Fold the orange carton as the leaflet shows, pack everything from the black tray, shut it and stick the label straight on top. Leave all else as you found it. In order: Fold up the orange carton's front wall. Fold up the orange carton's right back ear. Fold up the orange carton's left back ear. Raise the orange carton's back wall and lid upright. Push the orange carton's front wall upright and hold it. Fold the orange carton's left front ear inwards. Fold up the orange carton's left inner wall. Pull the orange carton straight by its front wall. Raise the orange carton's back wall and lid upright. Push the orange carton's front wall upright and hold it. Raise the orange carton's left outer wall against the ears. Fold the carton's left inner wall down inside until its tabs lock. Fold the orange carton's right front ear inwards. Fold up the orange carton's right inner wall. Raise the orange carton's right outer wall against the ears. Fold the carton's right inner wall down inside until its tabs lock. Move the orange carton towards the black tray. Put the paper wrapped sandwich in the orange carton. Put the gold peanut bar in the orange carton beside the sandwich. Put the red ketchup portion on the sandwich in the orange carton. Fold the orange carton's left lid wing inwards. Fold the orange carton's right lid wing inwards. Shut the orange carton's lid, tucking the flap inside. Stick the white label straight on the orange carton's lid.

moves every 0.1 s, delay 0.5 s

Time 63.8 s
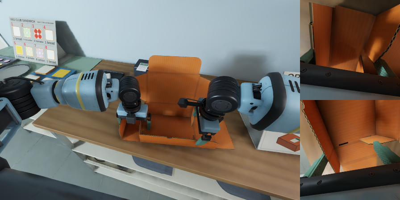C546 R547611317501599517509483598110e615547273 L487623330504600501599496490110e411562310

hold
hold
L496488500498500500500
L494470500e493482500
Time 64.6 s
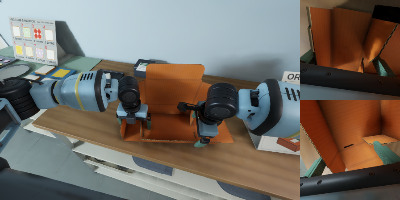C546 R547614317501598520508480598110e615549272 L486623329505600500599495490110e410562310

L523490508527495501460e520490507
L524496507528495501465
L516498505518497500500
L506500503
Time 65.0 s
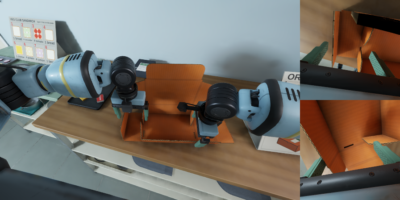C546 R547614317501598520509480598110e615549272 L485604329505600504599495491095e408553310

hold
L500502502500500500500
hold
hold
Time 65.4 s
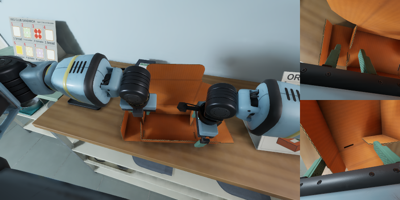C546 R547614317501598520509480598110e615550272 L495599331502591541600499497038e416548313

hold
hold
hold
L501503502
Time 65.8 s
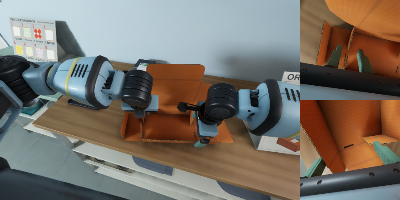C546 R547614317501598520509480598110e615550272 L495599331502590543600498498038e417548313

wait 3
L502513506499500500492
L503526511
L502530513
L501527513
L501524511e502508500
